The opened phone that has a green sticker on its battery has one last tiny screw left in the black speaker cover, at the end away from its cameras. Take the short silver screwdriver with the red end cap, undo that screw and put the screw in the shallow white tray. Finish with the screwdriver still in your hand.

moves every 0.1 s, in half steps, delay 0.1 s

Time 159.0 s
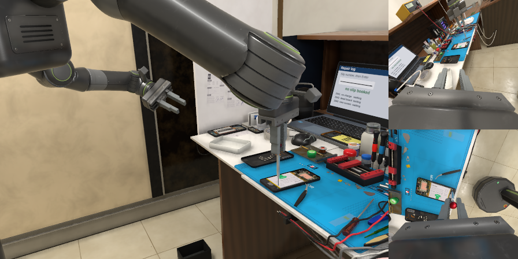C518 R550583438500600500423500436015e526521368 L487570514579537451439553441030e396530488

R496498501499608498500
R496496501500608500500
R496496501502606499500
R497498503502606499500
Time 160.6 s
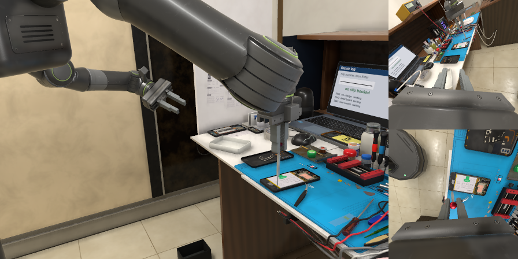C518 R551583440500600500579500561015e526523370 L487570514579537451439553441030e396530488

R500500496500590500500
R499500496500568500500
R497500497500538500500
hold
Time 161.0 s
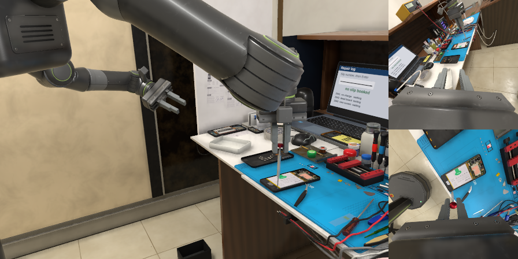C518 R551584439500600500600500495015e526523370 L487570514579537451439553441030e396530488

R497498499
hold
hold
R497500499
R497502499
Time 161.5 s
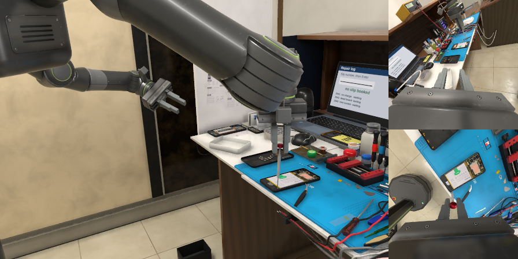C518 R551584439499600500600500493015e526523370 L487570514579537451439553441030e396530488

R497504499
R497504499
hold
hold
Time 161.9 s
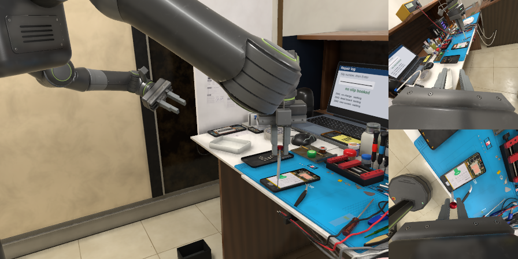C518 R551585439500600500600500493015e525524370 L487570514579537451439553441030e396530488

R499500498
R499502498
hold
hold
